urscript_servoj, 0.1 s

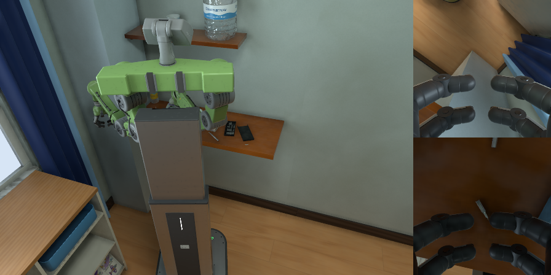R joints -30 18 23 59 136 126 -104, 513 52 935, 0 0 -100, -1 -100 0, 14, tips 18 -15 130, 18 15 131, -18 15 131, -18 -15 130. L joints 45 -15 74 60 105 165 -10, 368 485 1069, 1 0 -100, -34 94 0, 14, tips 18 15 131, 18 -14 130, -18 -14 130, -18 15 130. Torso joints 841. Base. Camera -1094 -211 2093, 79 5 -61, 3 -100 -4
servoj([-0.5204, 0.3211, 0.4025, 1.0351, 2.3756, 2.1906, -1.8090]) # right
rq_move(227) # right
set_thumb([0.018, -0.015, 0.130]) # right
set_index([0.018, 0.015, 0.131]) # right
set_middle([-0.018, 0.015, 0.131]) # right
set_ring([-0.018, -0.015, 0.130]) # right
servoj([0.7893, -0.2677, 1.2847, 1.0536, 1.8388, 2.8766, -0.1797]) # left
rq_move(227) # left
set_thumb([0.018, 0.015, 0.131]) # left
set_index([0.018, -0.014, 0.130]) # left
set_middle([-0.018, -0.014, 0.130]) # left
set_ring([-0.018, 0.015, 0.130]) # left
set_torso([0.841])
set_base([0.000, 0.000, 0.0000])

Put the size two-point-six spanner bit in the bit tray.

servoj([-0.5152, 0.3403, 0.3581, 1.0173, 2.4186, 2.1180, -1.7698]) # right
set_middle([-0.018, 0.014, 0.131]) # right
set_ring([-0.018, -0.014, 0.130]) # right
set_thumb([0.018, 0.016, 0.130]) # left
set_index([0.018, -0.015, 0.130]) # left
set_middle([-0.018, -0.015, 0.130]) # left
set_base([0.000, 0.000, -0.0001])
